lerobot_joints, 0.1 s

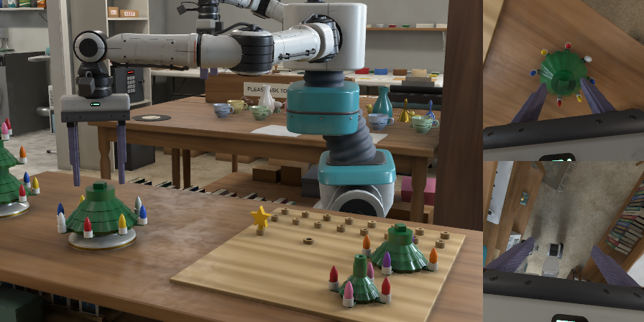R joints 114 44 -93 109 -69 97 -114, 404 -176 1032, 0 0 -100, 0 -100 0, 128. L joints 82 72 -78 62 -94 92 -78, 457 600 890, 0 0 -100, 93 37 0, 75. Torso joints 327. Base. Camera -22 1732 1203, 16 -96 -23, -99 -17 0
{"right_j1.pos": 114.0, "right_j2.pos": 43.7, "right_j3.pos": -93.1, "right_j4.pos": 109.3, "right_j5.pos": -69.0, "right_j6.pos": 96.9, "right_j7.pos": -113.5, "right_grip.pos": 100, "left_j1.pos": 81.6, "left_j2.pos": 71.9, "left_j3.pos": -78.0, "left_j4.pos": 62.4, "left_j5.pos": -94.0, "left_j6.pos": 92.1, "left_j7.pos": -78.3, "left_grip.pos": 59, "t1.pos": 326.7, "forward.pos": 0.0, "left.pos": 0.0, "turn_left.pos": 0.0}

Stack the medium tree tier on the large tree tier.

{"right_j1.pos": 114.0, "right_j2.pos": 43.7, "right_j3.pos": -93.1, "right_j4.pos": 109.2, "right_j5.pos": -69.0, "right_j6.pos": 96.9, "right_j7.pos": -113.5, "right_grip.pos": 100, "left_j1.pos": 83.7, "left_j2.pos": 71.7, "left_j3.pos": -77.2, "left_j4.pos": 62.1, "left_j5.pos": -94.8, "left_j6.pos": 95.1, "left_j7.pos": -78.4, "left_grip.pos": 59, "t1.pos": 326.6, "forward.pos": -0.1, "left.pos": 0.0, "turn_left.pos": 0.0}
